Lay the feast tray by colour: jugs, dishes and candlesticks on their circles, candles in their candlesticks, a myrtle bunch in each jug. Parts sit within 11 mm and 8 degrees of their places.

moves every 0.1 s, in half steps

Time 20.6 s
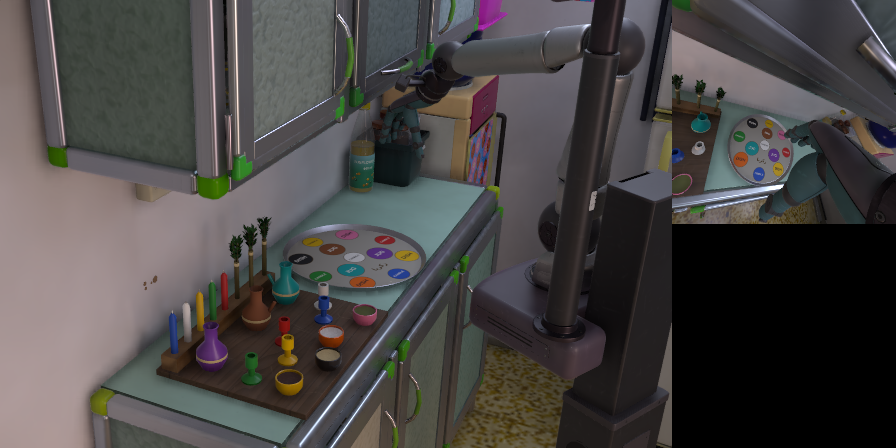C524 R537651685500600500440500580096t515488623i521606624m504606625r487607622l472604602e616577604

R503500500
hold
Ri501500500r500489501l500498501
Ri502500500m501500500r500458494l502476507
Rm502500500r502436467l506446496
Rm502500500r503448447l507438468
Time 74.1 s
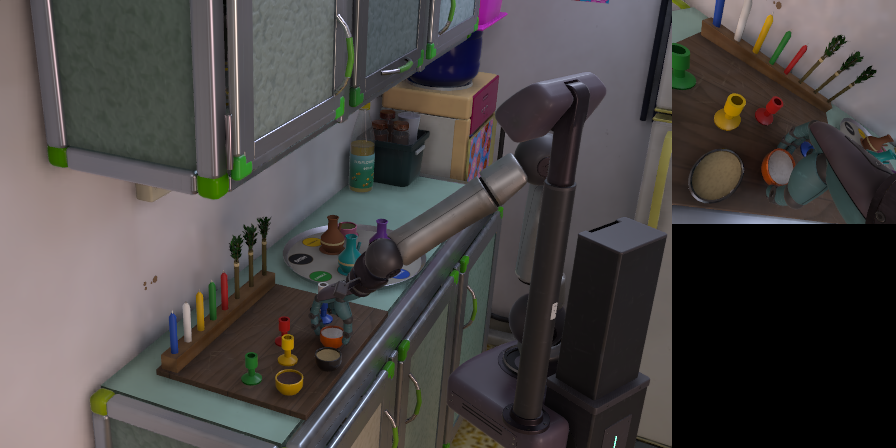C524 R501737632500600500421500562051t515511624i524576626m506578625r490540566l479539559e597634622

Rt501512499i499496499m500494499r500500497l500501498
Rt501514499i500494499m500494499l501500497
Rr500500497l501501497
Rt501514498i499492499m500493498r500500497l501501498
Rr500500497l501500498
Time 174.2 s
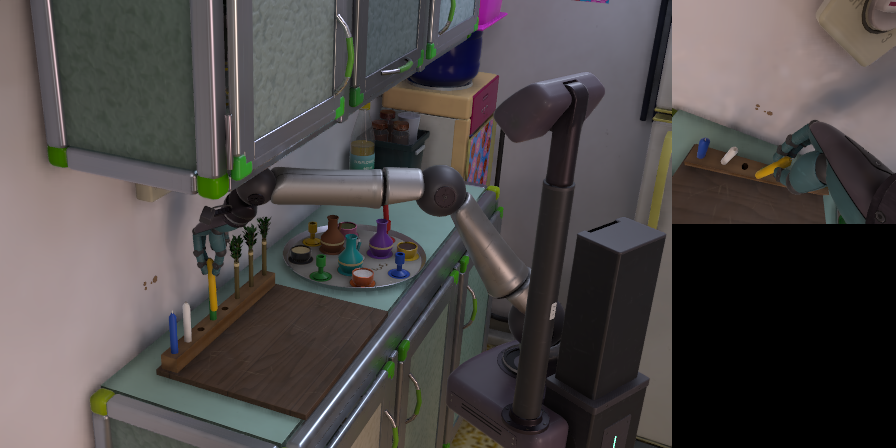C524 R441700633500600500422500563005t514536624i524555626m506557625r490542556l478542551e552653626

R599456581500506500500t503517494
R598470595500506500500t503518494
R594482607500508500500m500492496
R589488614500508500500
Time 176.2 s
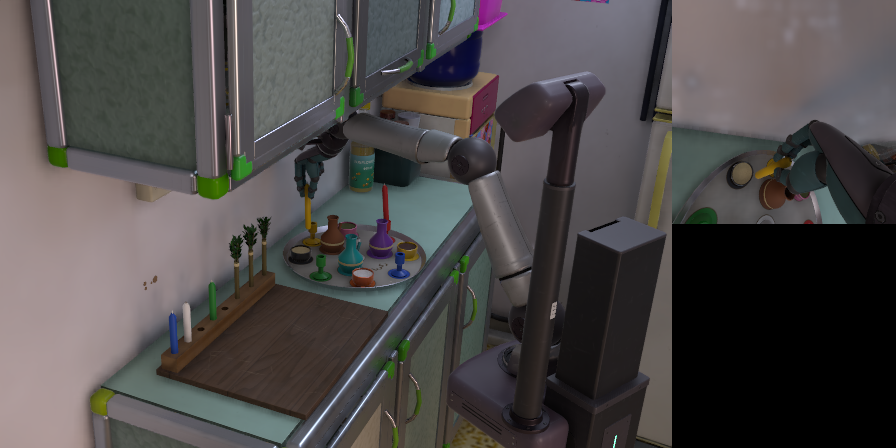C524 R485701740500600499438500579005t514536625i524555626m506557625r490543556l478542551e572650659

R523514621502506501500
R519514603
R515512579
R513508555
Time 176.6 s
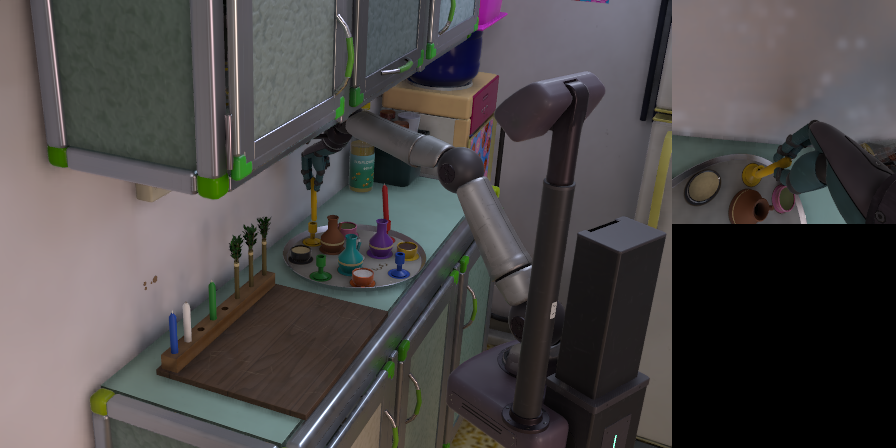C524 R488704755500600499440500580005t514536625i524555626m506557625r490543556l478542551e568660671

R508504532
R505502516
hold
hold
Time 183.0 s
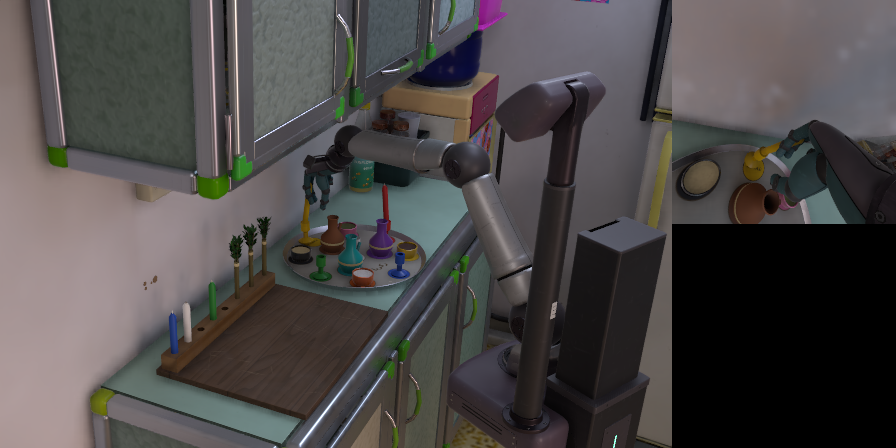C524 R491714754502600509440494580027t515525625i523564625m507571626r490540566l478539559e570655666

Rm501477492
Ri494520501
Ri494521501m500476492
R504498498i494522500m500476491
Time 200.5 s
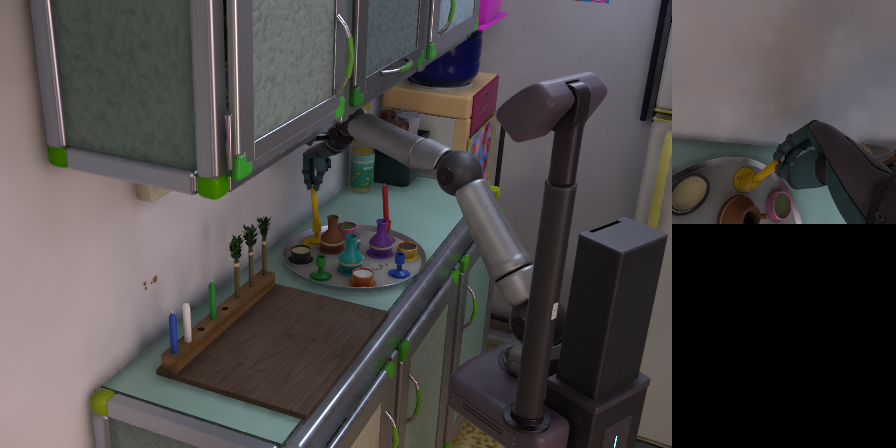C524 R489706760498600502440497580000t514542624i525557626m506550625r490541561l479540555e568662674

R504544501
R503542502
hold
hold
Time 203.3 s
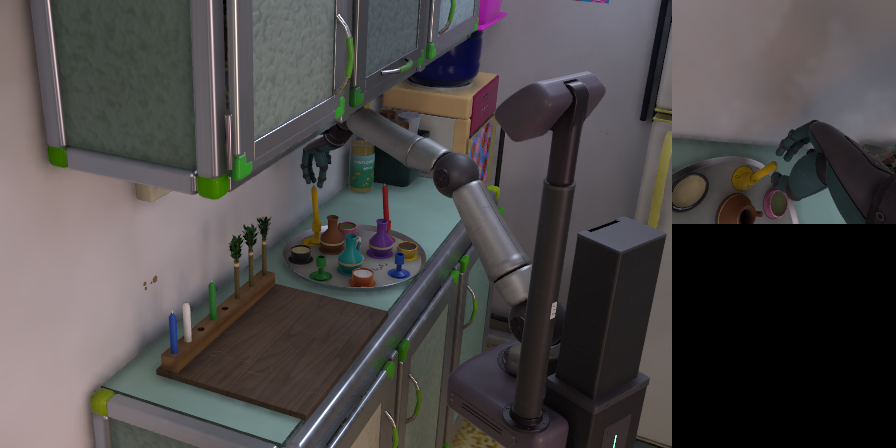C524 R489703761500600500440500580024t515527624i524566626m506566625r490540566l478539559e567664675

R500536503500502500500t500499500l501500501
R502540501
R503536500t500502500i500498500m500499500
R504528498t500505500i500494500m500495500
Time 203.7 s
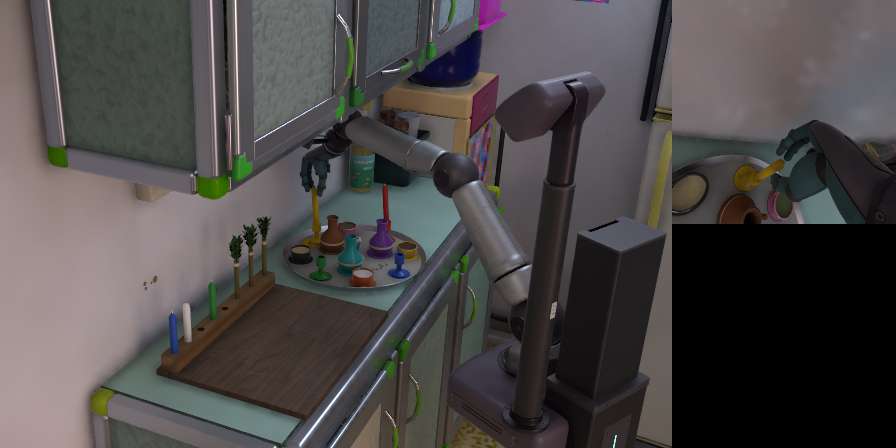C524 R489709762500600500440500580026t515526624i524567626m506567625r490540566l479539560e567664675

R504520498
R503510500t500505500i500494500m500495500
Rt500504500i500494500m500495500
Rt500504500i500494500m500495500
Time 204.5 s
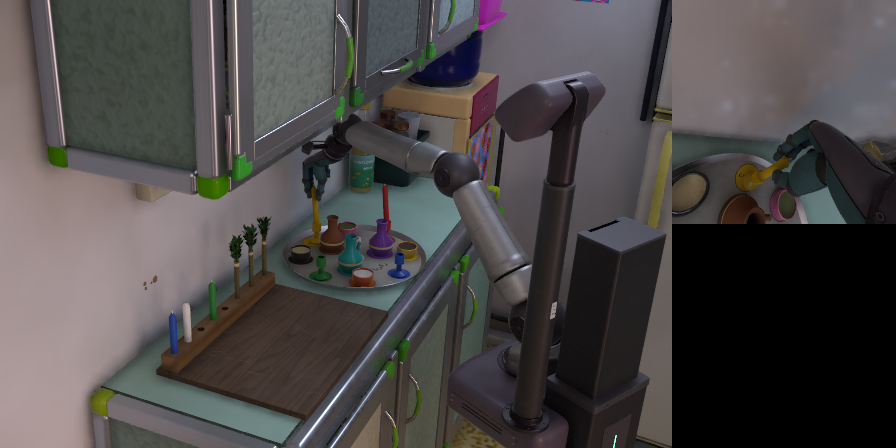C524 R489712762500600500440500580009t515531625i524556626m506554626r490540566l479539560e567664675

Rt501507499i499495499m500499499
Rt501512497i499493498m500498497r500500497l500500497
Rt501510498i499494499m500499498
Rt501510497i499494498m500498498r500500497
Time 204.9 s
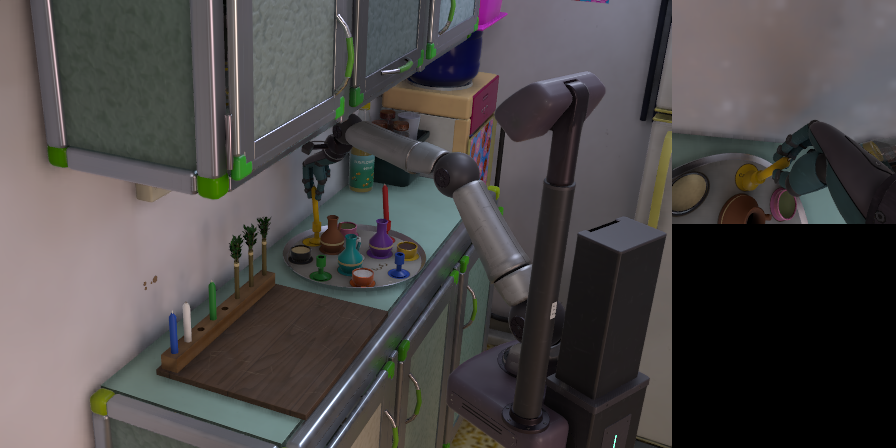C524 R489712762500600500440500580006t515533625i524555626m506554625r490540564l479540557e567664675

Rr500500497l501500498
Rr500500497l501501498
Rl501501498
Rr500500497l500500498
hold
Rr500501497l500500498
R504502498
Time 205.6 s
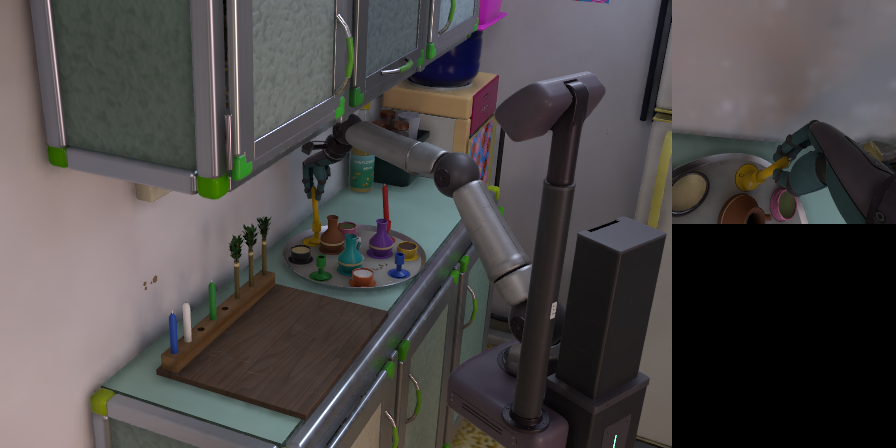C524 R489712762500600500440500580006t515533624i525555626m506554625r490540559l479540553e567664675

R508502499
R511502499r499501499l500501499
R513502500
R510500500t501510498m500497499r500501499l500501499
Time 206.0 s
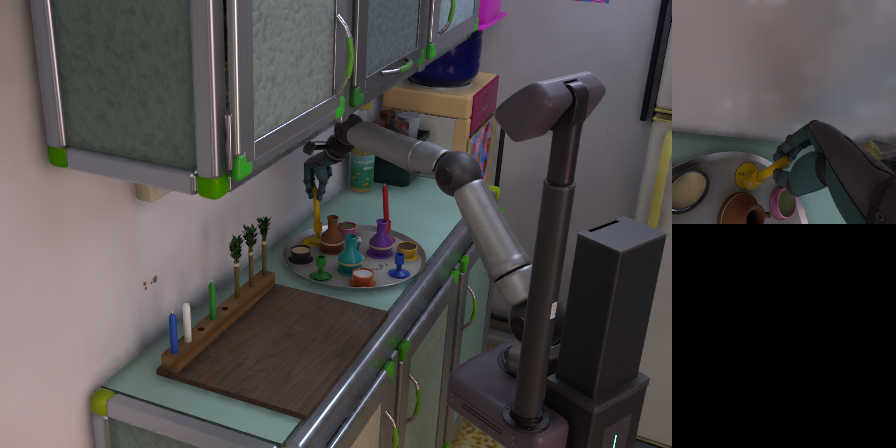C524 R490712761500600500440500580006t515534624i525555626m506554625r490541557l478541552e568663675

R507496500t501511497i498493497r500502499
R504492501t501512496m500496498
R501490498i498492497
R498488496t501509497i498494498m500497498
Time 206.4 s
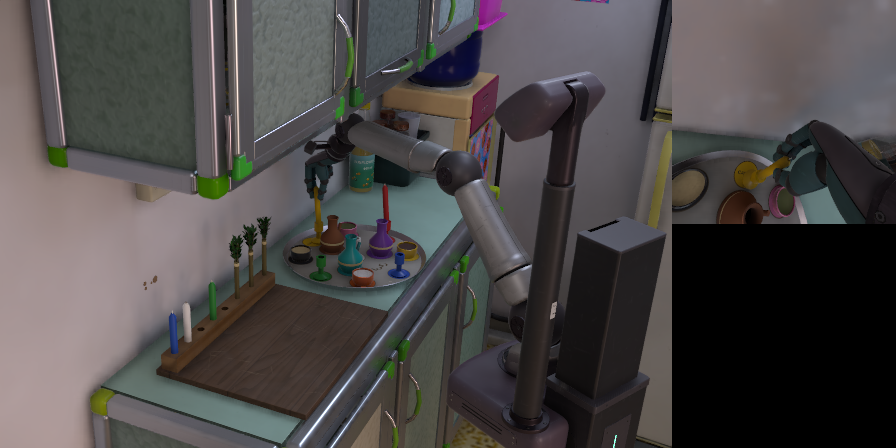C524 R490712762500600500440500580006t514534624i525555626m506554625r490543556l478542551e568663675

R493490492m500497499
R490492493t501509498
R490498493
R494498495
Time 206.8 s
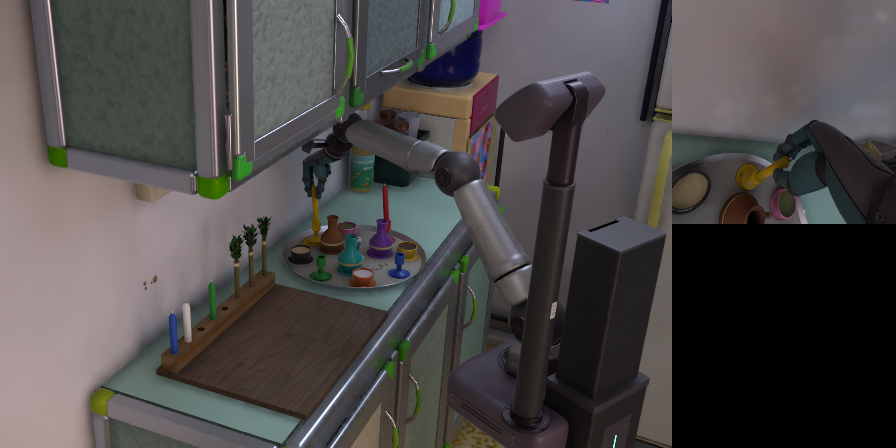C524 R489711761500600500440500580006t514534624i525556626m507555625r490543556l478542551e567663674

Rt501511497i498493498m499496498
R501496498t502512496i498492497
Rm499495497
hold
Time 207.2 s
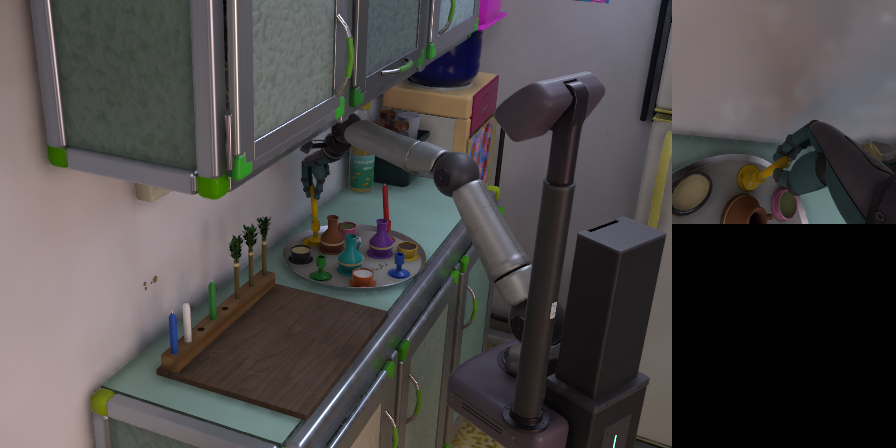C524 R488711760500600500440500580005t514534624i525555626m506554625r490543556l478542551e567663674

Rl500500499
hold
hold
hold
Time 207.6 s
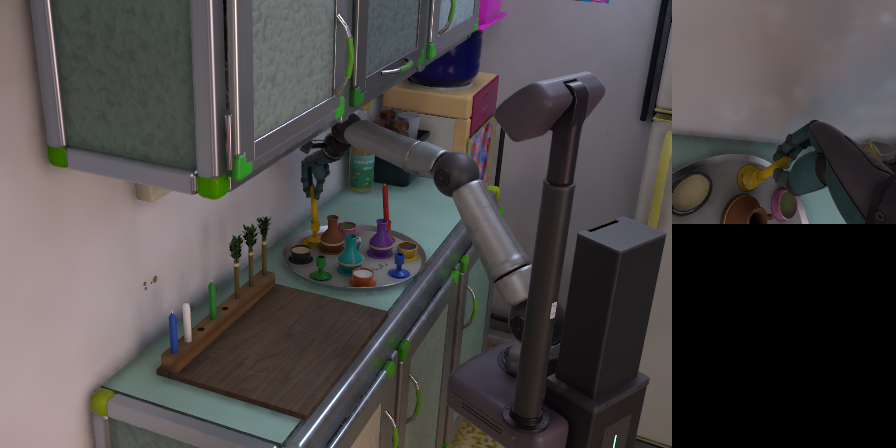C524 R488711760500600500440500580005t515534624i525555626m506554624r490543556l478542551e567663674

hold
hold
hold
hold
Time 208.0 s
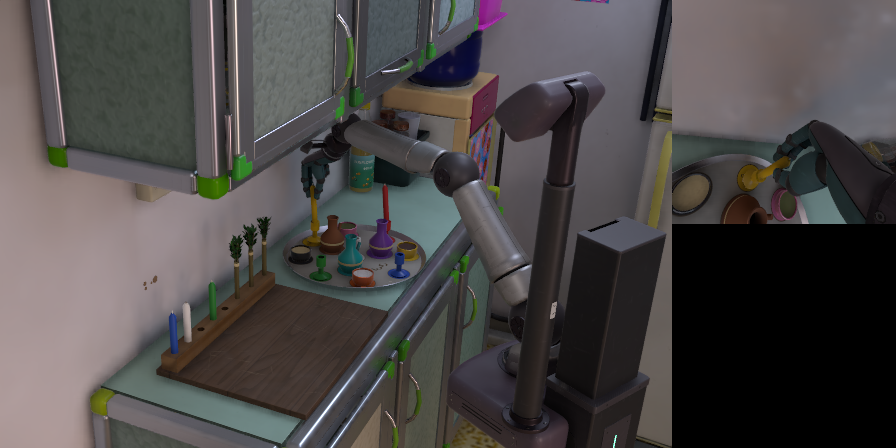C524 R488711760500600500440500580005t515534624i525555626m506554624r490543556l478542551e567663674

hold
hold
R501498498
R497498498
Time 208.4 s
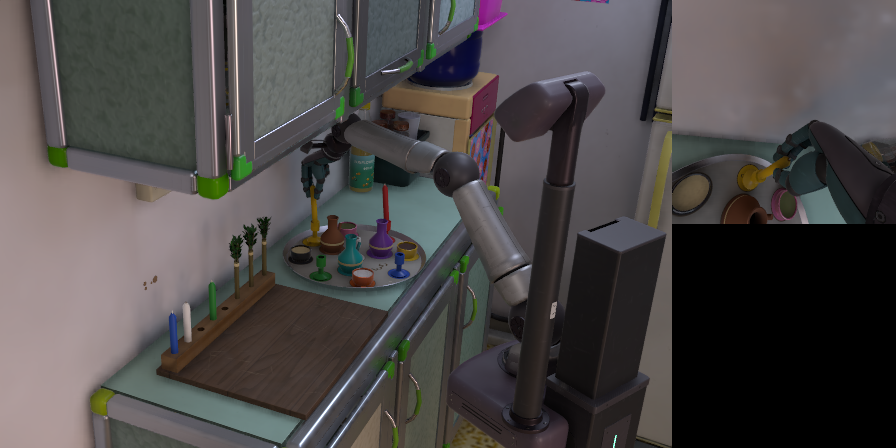C524 R488711760500600500440500580005t515534624i525555626m506554624r490543556l478542551e567663674

R495500496
R495502496
R498504499
R500504500
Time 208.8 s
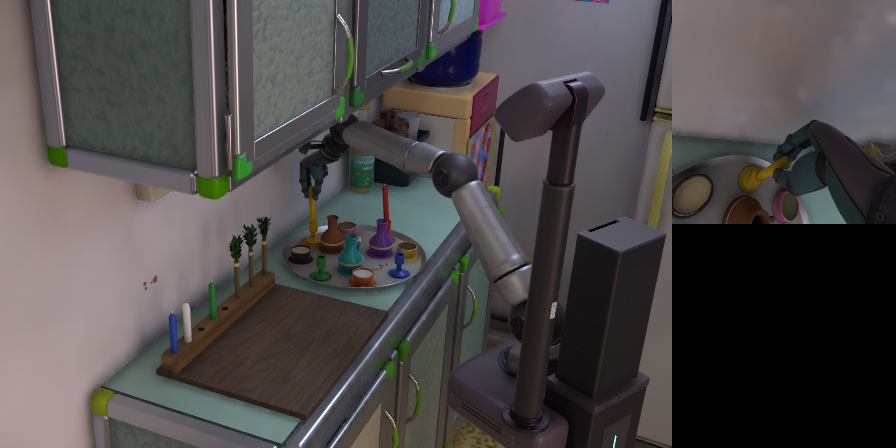C524 R487712760500600500440500580005t515534624i525555626m506554624r490543556l478542551e566664674

R501504498t501505499i499496499m500498499
Rt500499500i500501500m500501500
Rt500498500i500502500m500503500
Rt500496500i500504500m500504500
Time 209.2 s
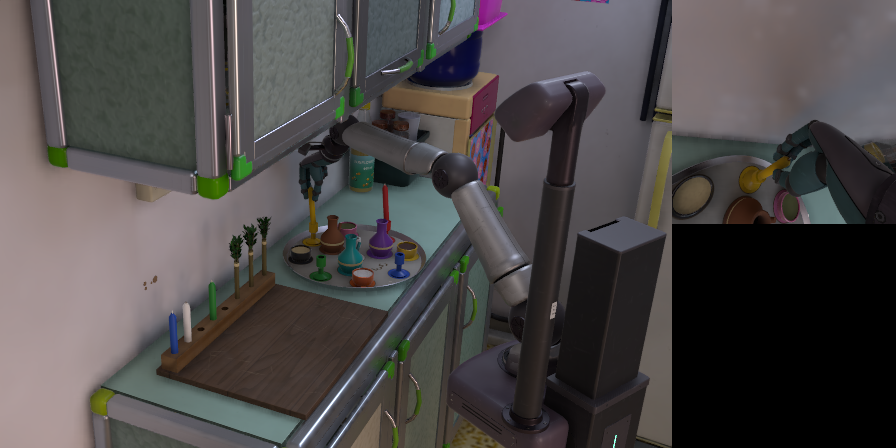C524 R487712760500600500440500580008t514533624i525557626m506555625r490543556l478542551e566664674

Rt500489500i501510499m500513500r500499502l500499502
Rt500491500i499513499m500513500r500497504l500499503
Rt501496500i499509500m501509501r500498506l501498506
Ri499504500r500499504l501500504
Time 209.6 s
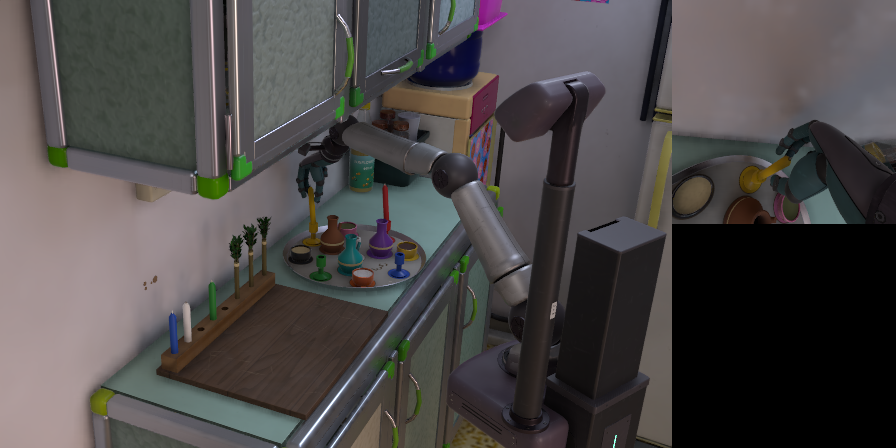C524 R487712760500600500440500580029t514524624i524569625m506568625r490540560l478540554e566664674

R503498500r500500502l501500502
Ri500499500r500500502l500500502
hold
Rr500500502
Rr500500502l500500502
Rr500500502
Rr500500502
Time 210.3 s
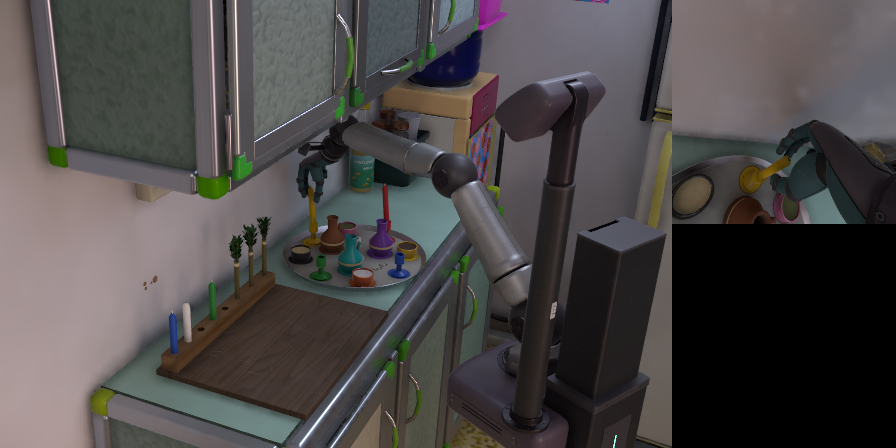C524 R487712760500600500440500580028t515525624i524568626m507568626r490540566l478540559e566664674

hold
R503496500l501499501
R503484500
R502470497
R503450492
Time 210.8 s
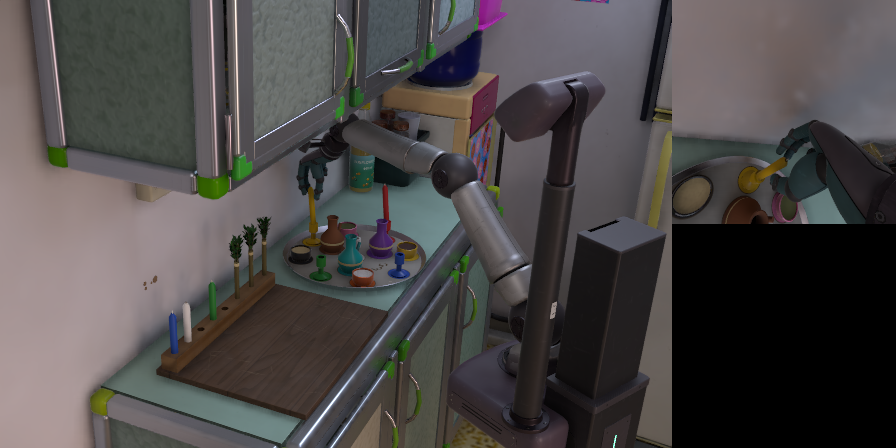C524 R487710760500600500440500580028t515525624i524568626m507568626r490540566l479539560e566664674

R502438481
R500436457500498500500
R500444427500496500500
R498456398500494500500
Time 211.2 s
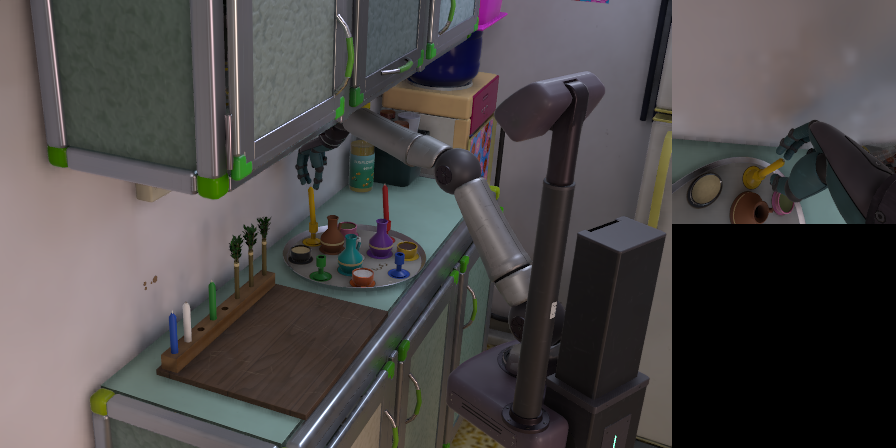C524 R486700752500600500439500580028t515525624i524568626m507568626r490540566l479539560e567660671

R496466376500492500500
R493474364500490500500
R491482360500490500500
R490486359498490499500
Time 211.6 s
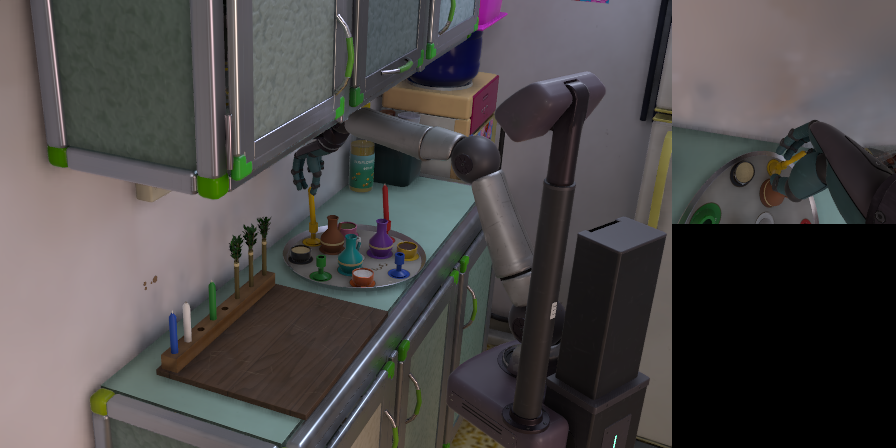C524 R484696730500600501435499576028t515525624i524568626m507568626r490540566l479539560e573648656

R487490359498488499500
R484492359498488499500
R481494360500486500500
R477494362500486500500
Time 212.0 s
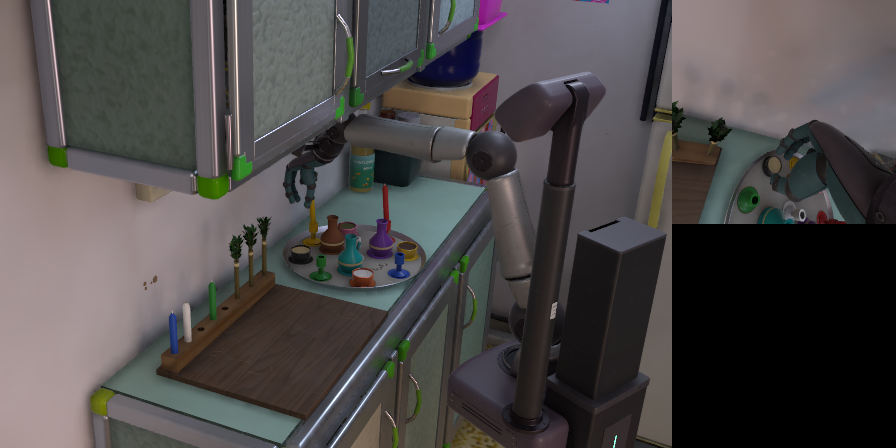C524 R481695706500600500430500571028t515525624i524568626m507568626r490540566l479539560e578641645

R475496362500486500500
R471496364500486500500
R466498363500486500500
R462498365500486500500
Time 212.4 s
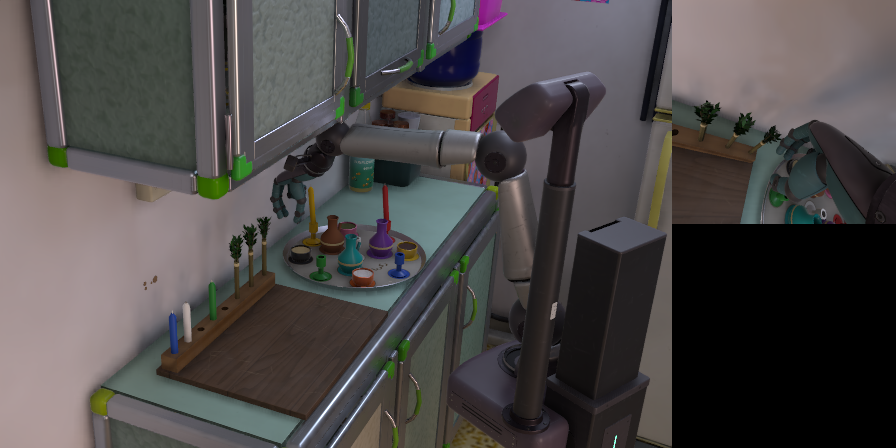C524 R475694684500600501424500565028t515525624i524568626m507568626r490540566l479539560e581639637

R457498366500486500500
R454500369498486499500
R451500370497486500500
R446502373497488500500
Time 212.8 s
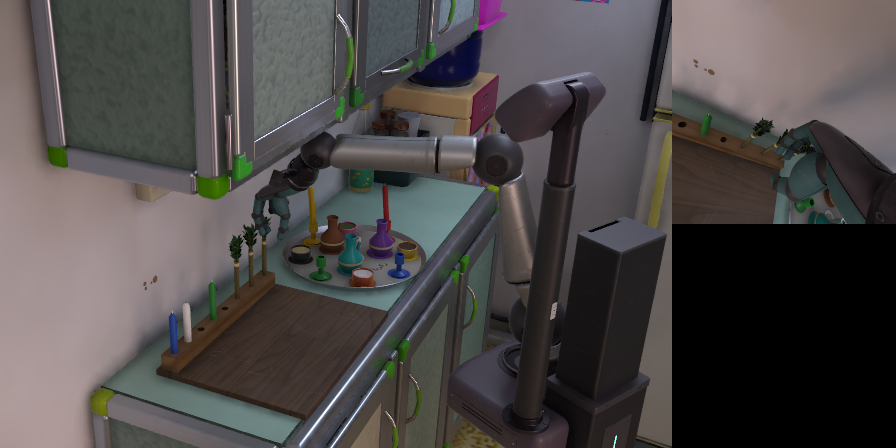C524 R467695662500600500419500559028t515525624i524568626m507568626r490540566l479539560e579639633

R438502374499488502500
R429512382500488500500
R420520391500488500500
R412528398500488500500
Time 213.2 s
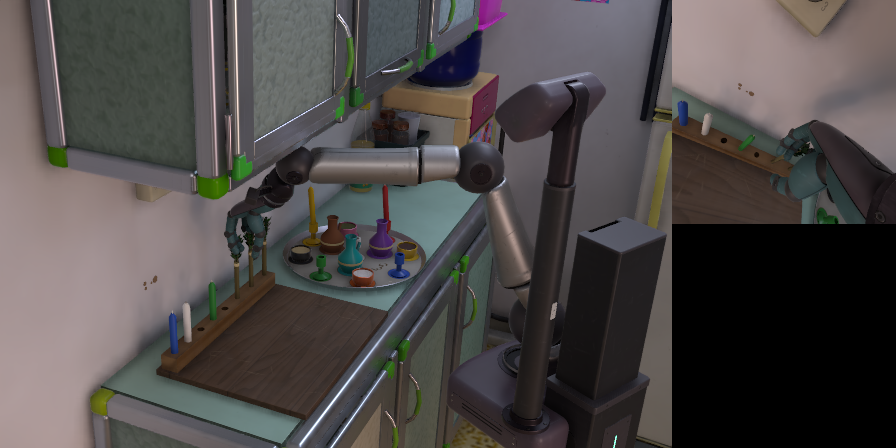C524 R456696644501600500416501554028t515525624i524568626m507568626r490540566l479539560e570642630

R409532402500490500500
R409534405499490502500
R412534410499492502500
R425532420500492503500
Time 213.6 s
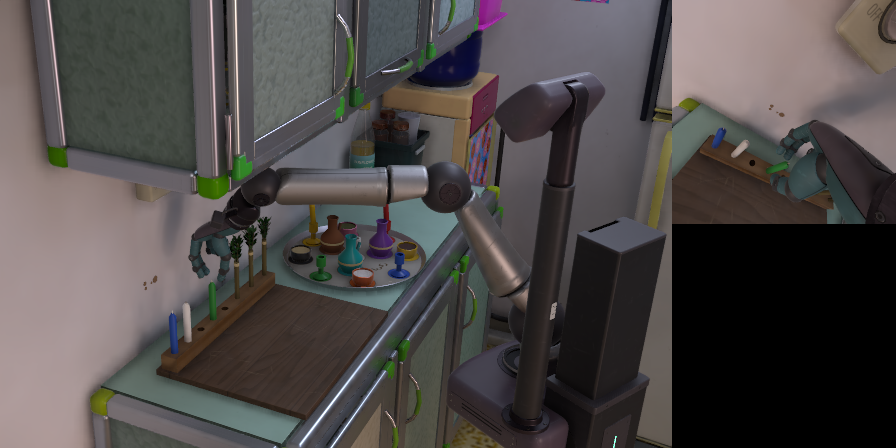C524 R440702628501600500413501549028t515525624i524568626m507568626r490540566l479539560e554651626

R437528434502494501500
R454522452
R468516466
R483510479
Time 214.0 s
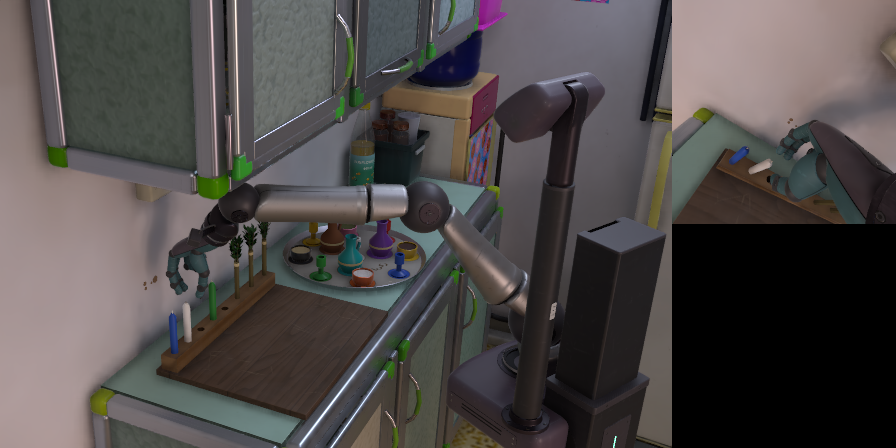C524 R430707618501600500412500547028t515525624i524568626m507568626r490540566l479539560e544660621

R491504488
R498502496
hold
hold
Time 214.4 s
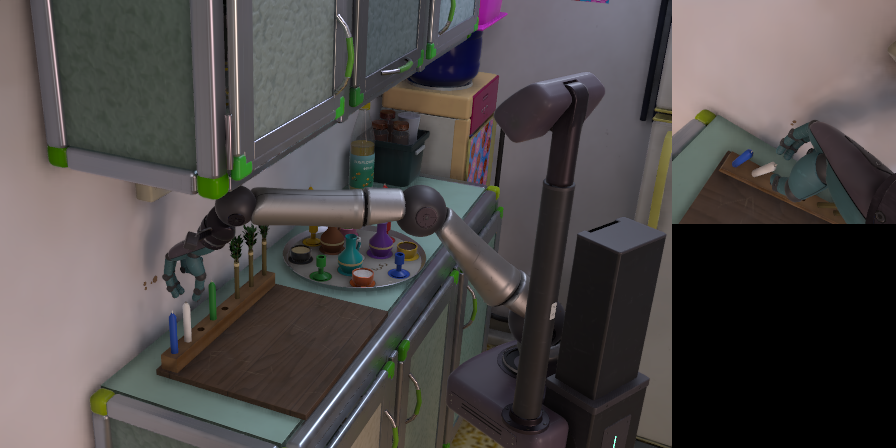C524 R429708617500600500412500547028t515525624i524568626m507568626r490540566l479539560e543661620

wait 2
R503500500
R502510501499500502500
R502522501
R502536501
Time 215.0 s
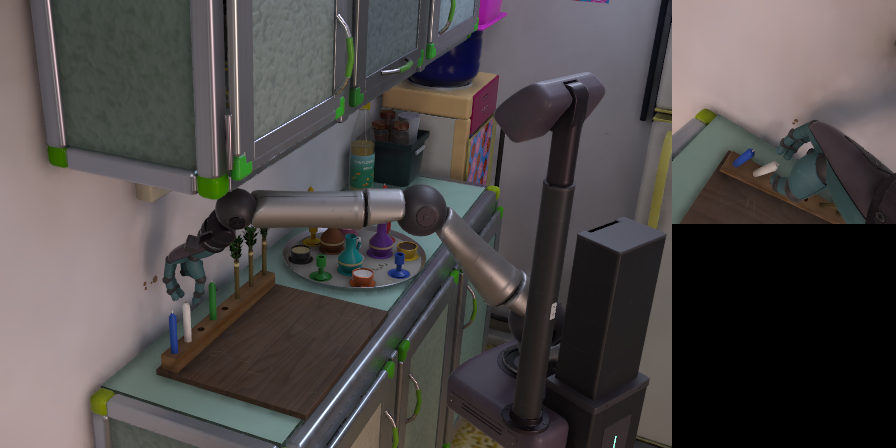C524 R429710618500600500412500547028t515525624i524568626m507568626r490540566l479539560e543661621

R502542501
R503544500
R504538501t500505500i500494500m500494500
R503528500
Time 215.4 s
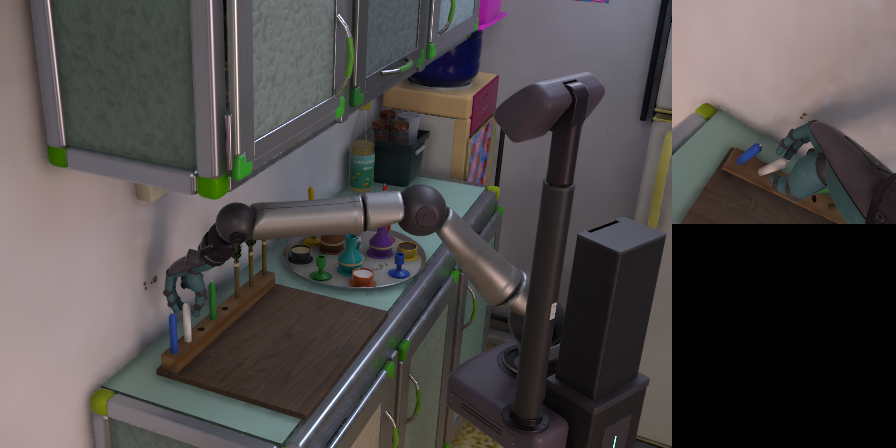C524 R429717618500600500412500547023t515527625i524566626m507566626r490540566l479539560e543661621

R503518500t500505500i500494500m500494500
Rt500505500i500494500m500494500
Rt500504500i500494500m500494500
Rt500505500i500494500m500494500
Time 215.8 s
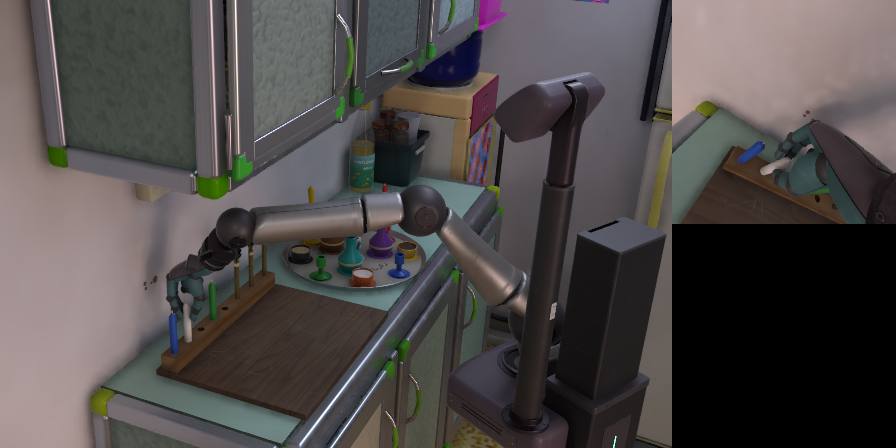C524 R429719618500600500412500547010t515533625i524558626m507558626r490540566l479539560e543661621

Rt500505500i500494500m500494500
Rt499500500i500493500m500499500
Rt500505498i499497498m500497498l500500499
Rt501511496i498495497m499495496r500500497l500500498
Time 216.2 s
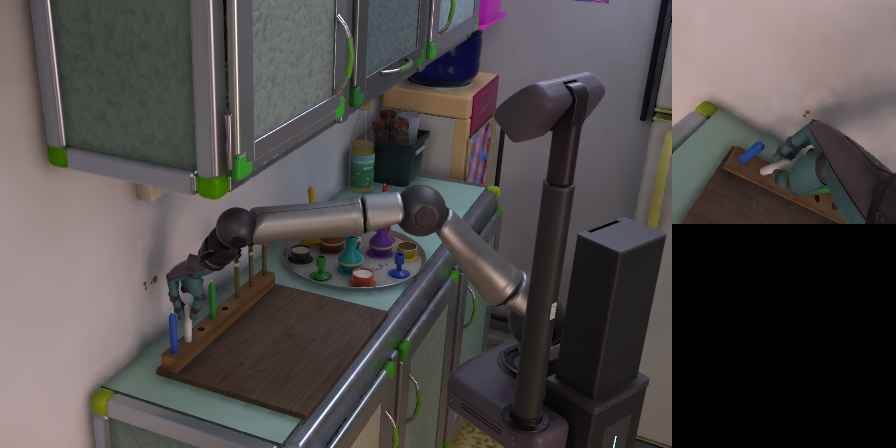C524 R429719618500600500412500547008t515533625i524554626m507556626r490540566l479539560e543661621

Rt502517494i498494496m499493496l501500497
Rt501511497i499496498m499495498r500500497
Rr500500497l501501497
Rr500500497
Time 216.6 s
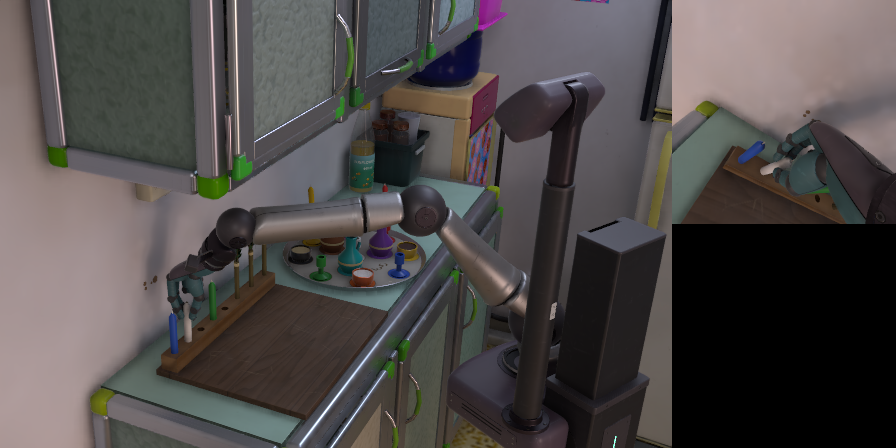C524 R429719618500600500412500547006t515535624i524555625m506556625r490540562l479539556e543661621

Rr500500497l500500498
Rt501510497r500500497l500500498
hold
Rt501511496i498495498r500501497l500501498
Rm500494497l500501498
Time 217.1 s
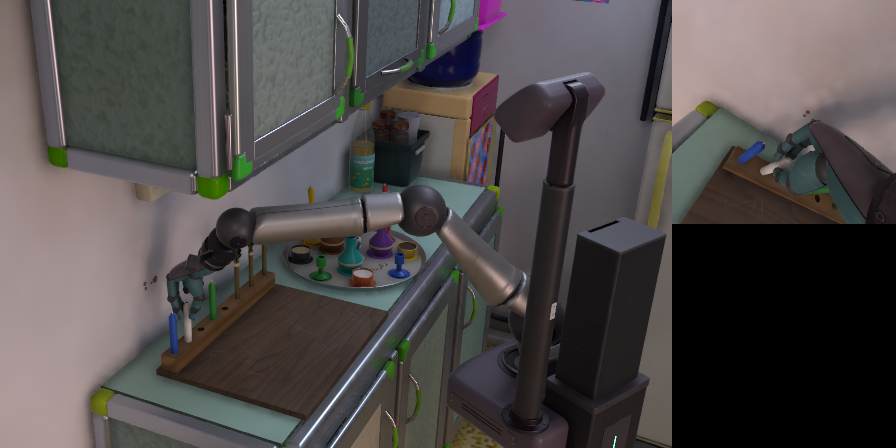C524 R429719618500600500412500547006t515535624i524556625m506556625r490541558l479540553e543661621

R504490501
R504478501t501512496i499494498r499501499l500501499
R503456500l500501499
R503436500r500501499
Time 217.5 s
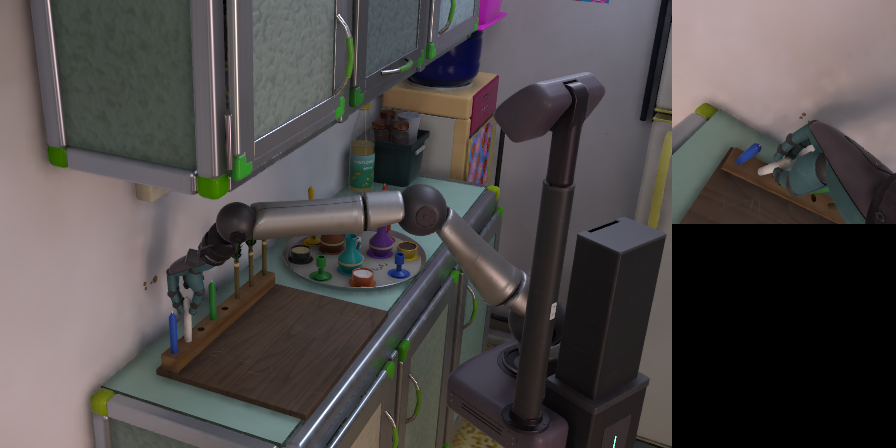C524 R429716618500600500412500547006t515535624i524555625m506556625r490542557l478541552e543661621

R506426502r500501499
R512430507
R523438520t501513496i498494498m500493497r500501499
R534444531
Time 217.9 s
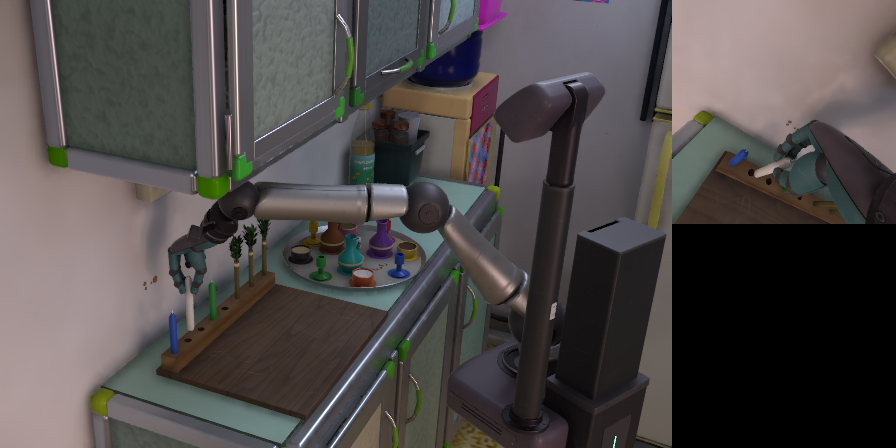C524 R431704620500600500412500547006t515535624i524555625m506556625r490543556l478541551e544660621

R552450550t501514496
R567454567500498500500
R581462582
R589470591
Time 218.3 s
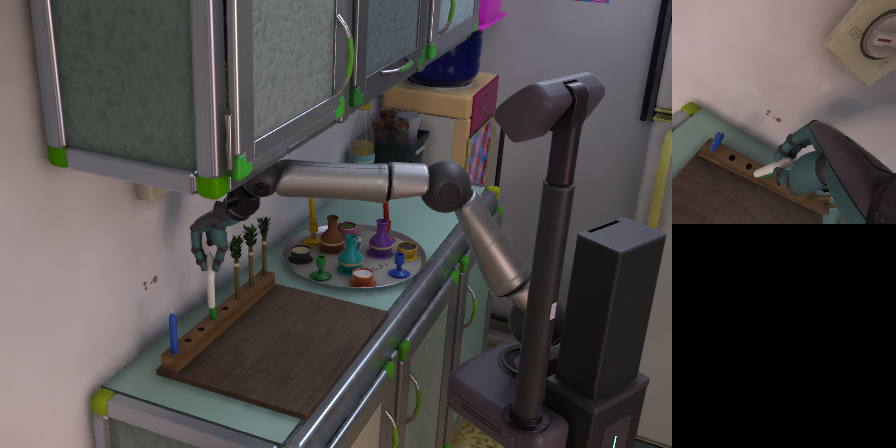C524 R441697631500600500411500546006t515535624i524556626m506556625r490543556l478541551e555651626

R594478597500498500500
R595486600
R592490601500498500500
R585494600500498500500
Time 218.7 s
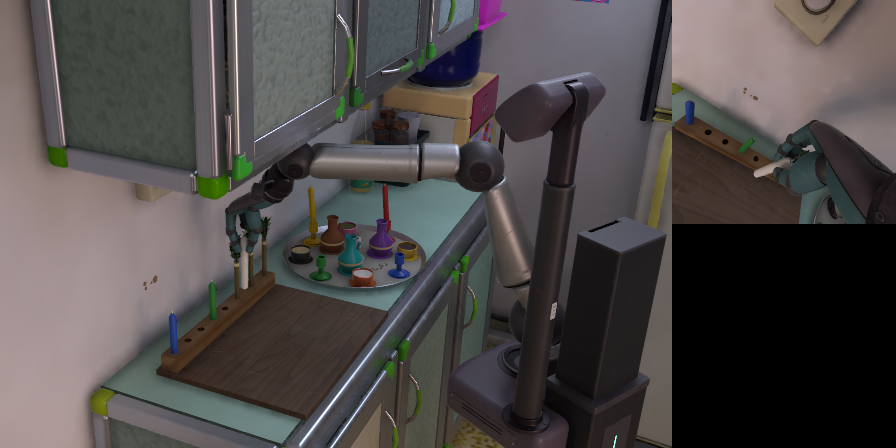C524 R457695647499600500411500545006t515535624i524556626m506556625r490543556l478541551e570642632

R579496601
R574500604500496500500
R572504610
R568506618
